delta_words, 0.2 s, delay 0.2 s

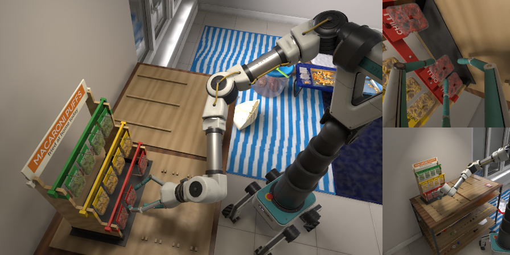R -159 923 385, -76 63 14, 15 38 -91, 69, tips 0 -41 199, 36 21 199, -36 20 199. Base. Camera 1020, 3 79 62, 100 -4 0

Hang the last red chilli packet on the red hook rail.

R right 87 up 17 near 8 tipnear 1 tipright 3 open 3t500497500i502501500m498502500 B500500500
